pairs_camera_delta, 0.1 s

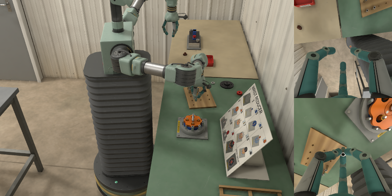R 293 -11 1688, 4 81 59, -100 8 -5, 9, tips 0 -12 146, 11 6 146, -11 6 146. L 164 -431 1895, 4 81 58, 25 56 -79, 45, tips 0 31 147, 27 -15 147, -27 -15 147. Base. Camera 1965, -4 -81 -59

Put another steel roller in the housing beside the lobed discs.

R: position x=+6 y=+29 z=-57 rotation rx=-0.7 ry=-4.8 rz=-3.6 grip=-9 thumb thumb_x=+0 thumb_y=+7 thumb_z=-3 index index_x=-9 index_y=-5 index_z=-5 middle middle_x=+9 middle_y=-5 middle_z=-5 | L: position x=+0 y=+0 z=+0 rotation rx=+0.1 ry=+0.0 rz=+0.0 grip=-1 thumb thumb_x=+0 thumb_y=+0 thumb_z=+0 index index_x=+0 index_y=+0 index_z=+0 middle middle_x=+0 middle_y=+1 middle_z=+0 | base forward=+0 left=+0 turn_left=+0.0
